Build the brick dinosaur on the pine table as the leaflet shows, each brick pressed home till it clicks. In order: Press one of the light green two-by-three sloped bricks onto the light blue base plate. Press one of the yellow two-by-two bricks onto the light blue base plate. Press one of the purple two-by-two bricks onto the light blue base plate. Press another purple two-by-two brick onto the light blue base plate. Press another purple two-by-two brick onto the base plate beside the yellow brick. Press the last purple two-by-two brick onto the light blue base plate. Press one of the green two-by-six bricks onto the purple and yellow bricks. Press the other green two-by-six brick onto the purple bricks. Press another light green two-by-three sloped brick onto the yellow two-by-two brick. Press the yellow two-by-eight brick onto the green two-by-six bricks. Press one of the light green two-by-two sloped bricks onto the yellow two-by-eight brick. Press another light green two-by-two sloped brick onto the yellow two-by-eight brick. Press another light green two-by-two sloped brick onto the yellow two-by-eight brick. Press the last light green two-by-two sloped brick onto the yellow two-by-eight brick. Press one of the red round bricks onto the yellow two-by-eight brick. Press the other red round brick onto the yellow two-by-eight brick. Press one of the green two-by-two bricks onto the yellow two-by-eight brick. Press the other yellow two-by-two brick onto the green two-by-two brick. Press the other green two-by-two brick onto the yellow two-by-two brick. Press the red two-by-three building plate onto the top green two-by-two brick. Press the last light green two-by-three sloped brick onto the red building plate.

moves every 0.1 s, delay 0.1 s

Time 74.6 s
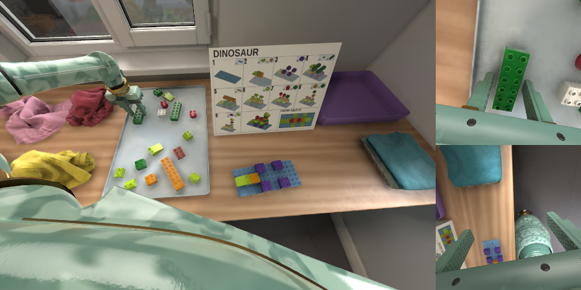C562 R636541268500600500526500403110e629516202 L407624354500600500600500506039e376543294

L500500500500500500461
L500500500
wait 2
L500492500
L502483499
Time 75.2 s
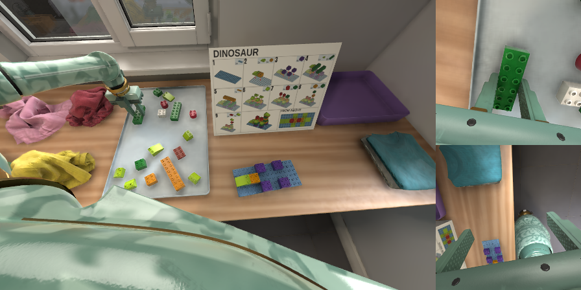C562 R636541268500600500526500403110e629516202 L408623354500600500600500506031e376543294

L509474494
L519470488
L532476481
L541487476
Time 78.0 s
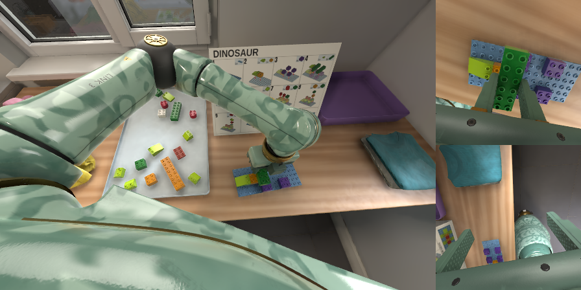C562 R636541268500600500526500403110e629516203 L533612286499600500598501518031e470545318

L504505498
hold
L500500500
hold
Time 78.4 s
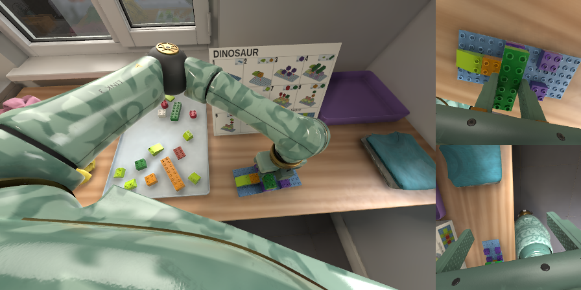C562 R636541268500600500526500403110e629516202 L535613286500600500598500518031e471546317

hold
L499502500
L500505500
L500508500
L500508500
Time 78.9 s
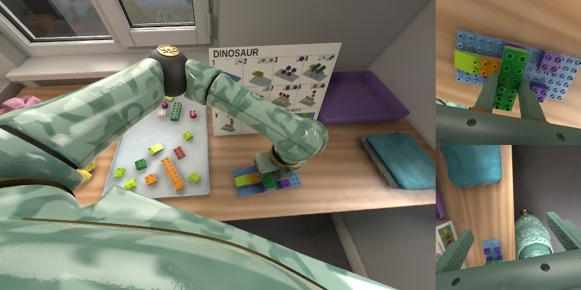C562 R636541268500600500526500403110e629516202 L535616286500600500598500518031e471548317

L500506500
L499505500500500499500
L499504500
L500504500
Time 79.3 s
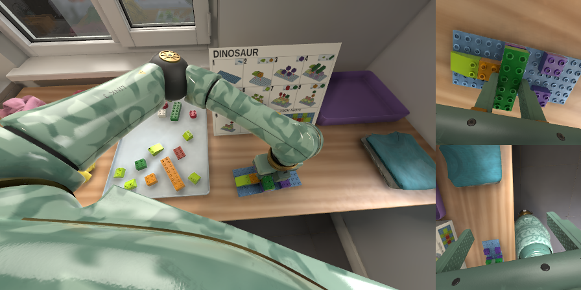C562 R636541268500600500526500403110e629516203 L535617286501600500598499518031e471550317

L500507500
L500510500
L500513500
L500515500
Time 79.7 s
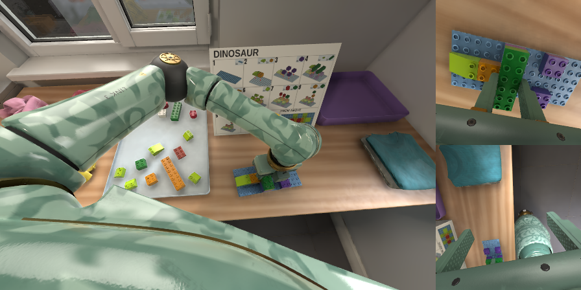C561 R636541268500600500526500403110e629516203 L535619286500600500598500518031e471551317

hold
hold
hold
L500505500
L500502500500499500510
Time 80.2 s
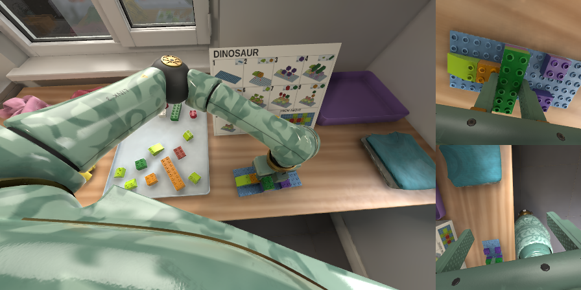C561 R636541268500600500526500403110e629516203 L535620286500600500598500518031e471552317

L500501500500499500504
L500501500500500499500
hold
hold
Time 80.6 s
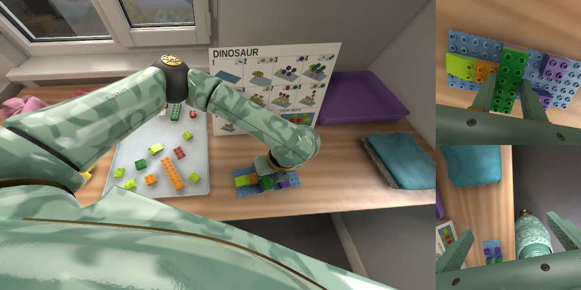C562 R636541268500600500526500403110e629516203 L535620286500600500598500518035e471551316

hold
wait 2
L499493500
L498484501
L490474508
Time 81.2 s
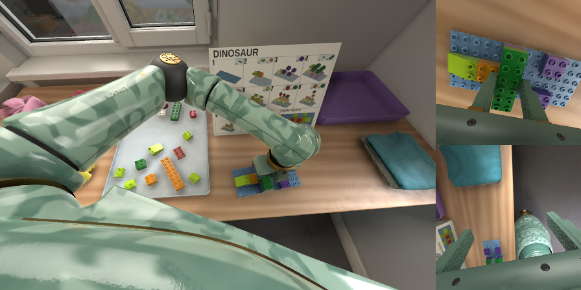C562 R636541268500600500526500403110e629516202 L534617286500600500598500518035e471549317

L480470516500500500508
L470479525500501500500
L462491533
L458499536500502501500
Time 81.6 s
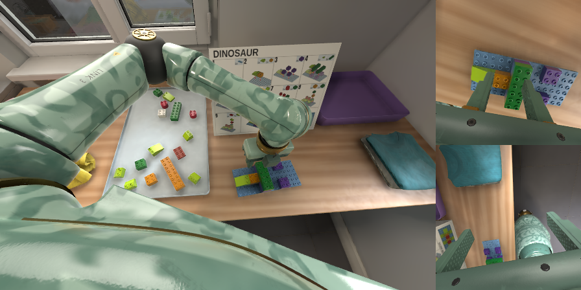C562 R636541268500600500526500403110e629516202 L520608298501600500599499517043e456542323

L458502535500503501500e449506508
L458503535500503500500
L458503536500503500500
L458504536500504500500
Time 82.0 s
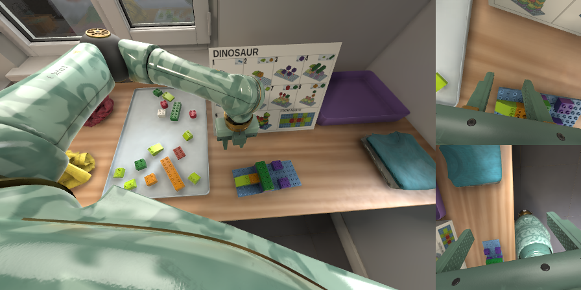C562 R636541268500600500526500403110e629516202 L504609312501600500599499513043e433545325

L459504535500504500500
L459503535500504501500
L459503536500505501500
L459503536501505500500
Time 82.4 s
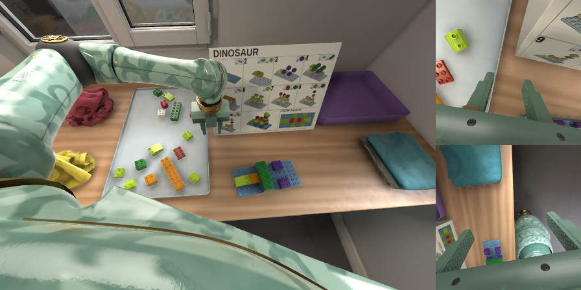C562 R636541268500600500526500403110e629516202 L485611327500600499600500506043e414546321

L458504536501504500500
L458503535500504500500
L459503535500504500500
L459504536501503500500
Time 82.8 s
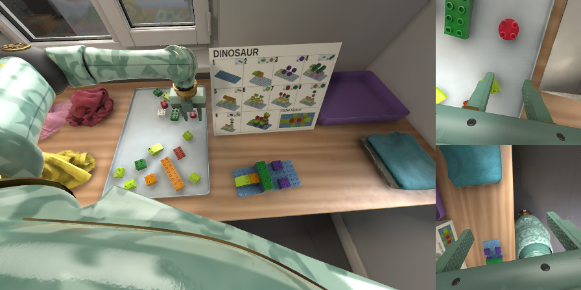C562 R636541268500600500526500403110e629516202 L467612343500600499600500500043e401547315

L460505536501502500500
L464506532501502500500
L469508526501502501500
L479510518
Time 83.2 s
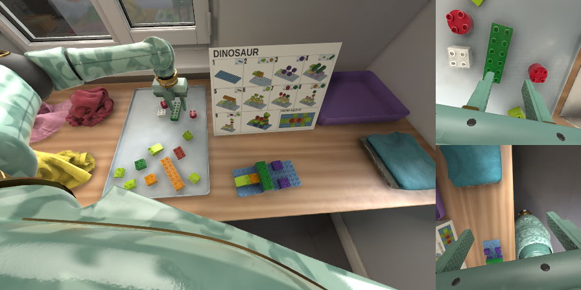C562 R636541268500600500526500403110e629516202 L449616357500600500600500496043e396548312

L489509510
L496505504
hold
hold
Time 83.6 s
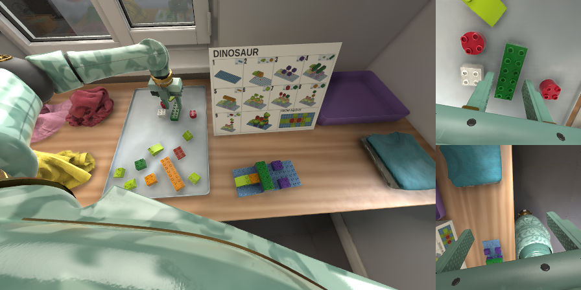C562 R636541268500600500526500403110e629516202 L447618359500600500600500496043e396549311

hold
L500503500
L500507501500501499500
L501510501
L501511501500500500500
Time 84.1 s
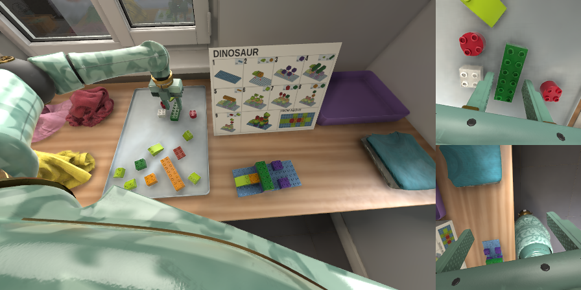C562 R636541268500600500526500403110e629516202 L447621359500600500600500495043e396550311

L500509500
L500506500
L500503500
hold
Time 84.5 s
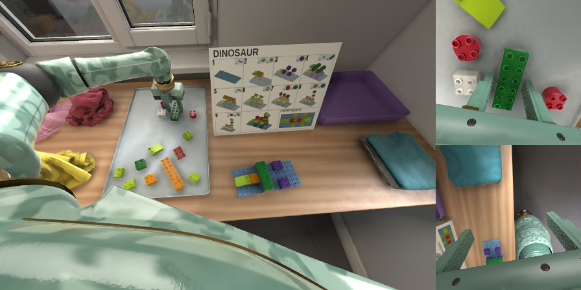C562 R636541268500600500526500403110e629516202 L447624360500600500600500496043e397552312

hold
L500499499500500500460
L500499499500500500460
L500499500500500500469
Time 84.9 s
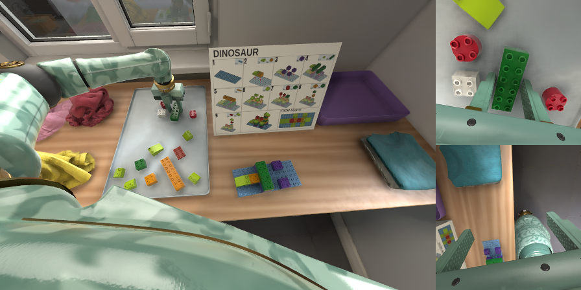C562 R636541268500600500526500403110e629516202 L447624360500600500600500496031e397552312

hold
hold
hold
L499491499
L500482497
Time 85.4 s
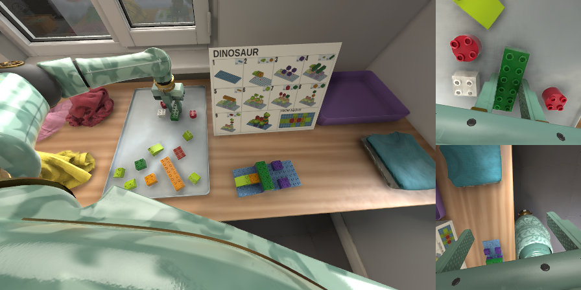C562 R636541268500600500526500403110e629516202 L447623360500600500600500496031e397551311

L507473489
L515470479
L524476469
L532486461499499500500e505491505
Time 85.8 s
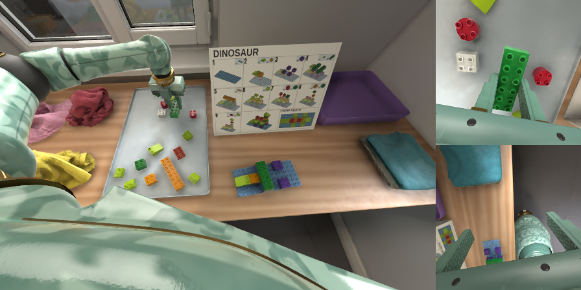C562 R636541268500600500526500403110e629516202 L456611350500600500600500496031e395547311

L536494458499498500500
L538498458499498500500
L539499459499498500500
L539498461500497500500
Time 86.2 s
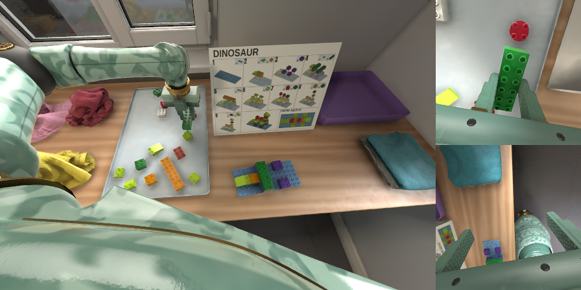C562 R636541268500600500526500403110e629516202 L473610332500600500600500499031e402545316

L541498462500496500500
L542498463499496500500
L542498465499497500500
L544498467500496500500
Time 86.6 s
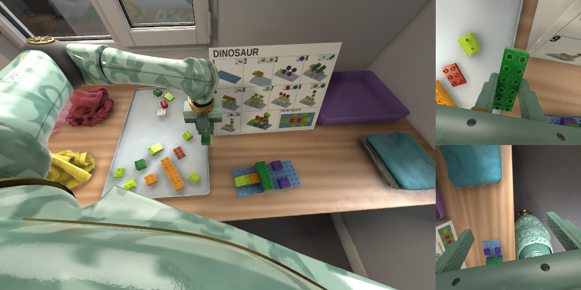C562 R636541268500600500526500403110e629516202 L489609319500600500600500504031e418545322

L545498468500496500500
L546498469500496500500
L546498471500496499500
L547498473500496499500
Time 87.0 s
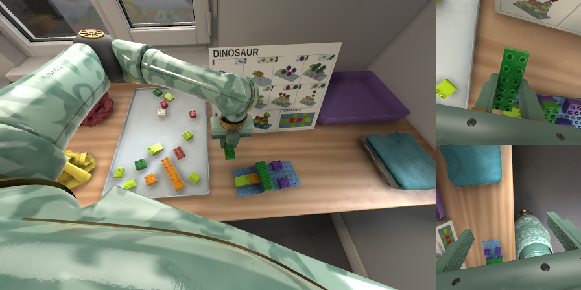C562 R636541268500600500526500403110e629516202 L512608304500600500599500511031e441544325

L548498474500496499500
L549498475500497499500
L550498477500498499500
L550499479500498499500
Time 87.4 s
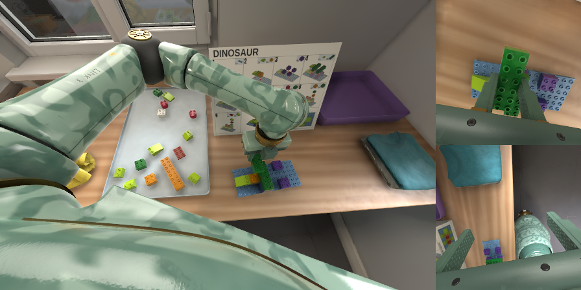C562 R636541268500600500526500403110e629516202 L532608295500600500599500515031e465543320

L546501482500498499500
L540504486
L527507492500499499500
L515508496
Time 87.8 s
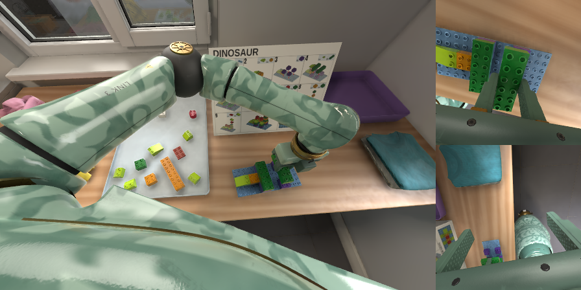C562 R636541268500600500526500403110e629516202 L548610289499600500598501518031e481545312

L506505499
hold
hold
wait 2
L499500500
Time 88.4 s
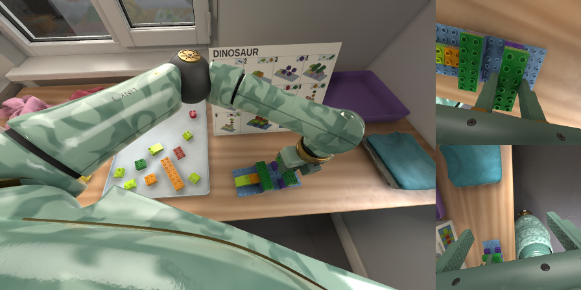C562 R636541268500600500526500403110e629516202 L550611288500600500598500518031e482546311

hold
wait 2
L499506501
L499512502
L500512501
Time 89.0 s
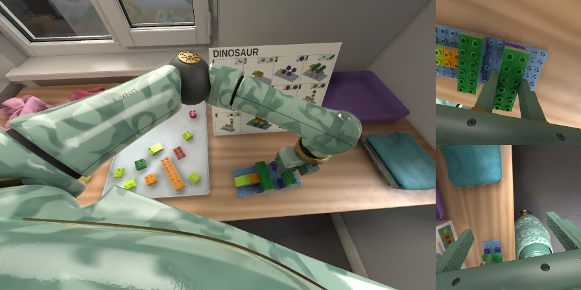C562 R636541268500600500526500403110e629516202 L550614289500600500598500518031e482548311

L500509500
L500507499
L499505499
L499504500
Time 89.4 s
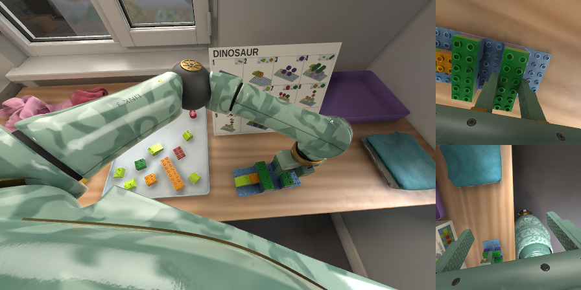C562 R636541268500600500526500403110e629516202 L550617289500600500598500518031e482550310

L500504500
L500507500
L500509500
L500513500
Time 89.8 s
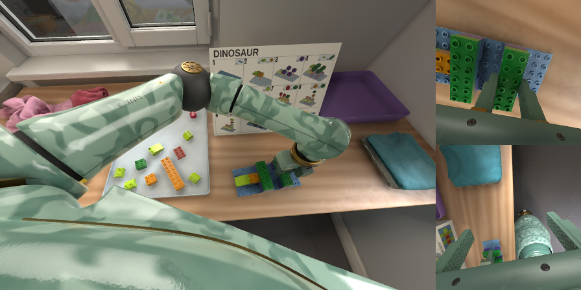C561 R636541268500600500526500403110e629516203 L550618289500600500598500518031e482551310

L500514500
L500514500
hold
hold
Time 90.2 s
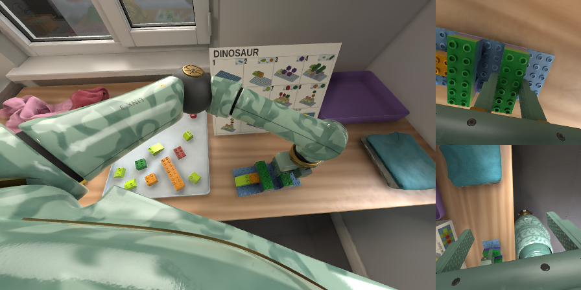C561 R636541268500600500526500403110e629516203 L550620289500600500598500518031e483552310

hold
L500504500
L500501500500500500510
L500500500500500500504
hold
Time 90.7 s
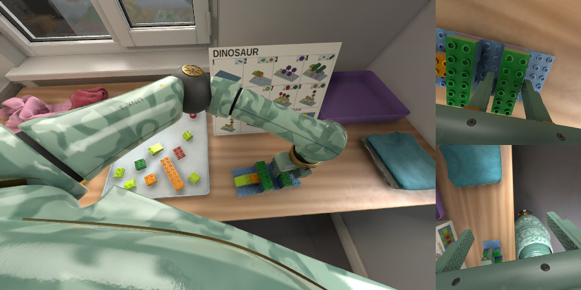C562 R636541268500600500526500403110e629516202 L550620289500600500598500518040e482552309

hold
hold
hold
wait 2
L499492500
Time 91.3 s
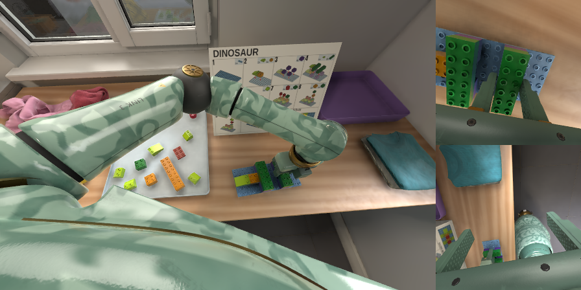C562 R636541268500600500526500403110e629516202 L550620289500600500598500518035e482552310

L497483501
L488474505
L477470510500500500508
L464478517
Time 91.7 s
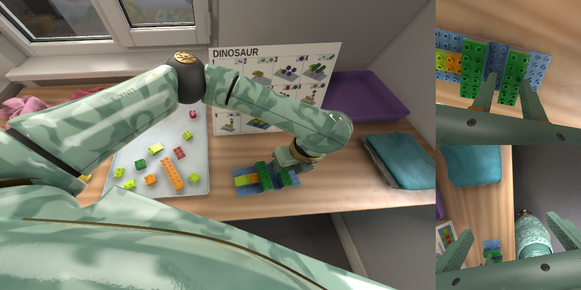C562 R636541268500600500526500403110e629516202 L545610291500600500598499518035e477545314

L455490523
L451498526
L451501527
L452503528
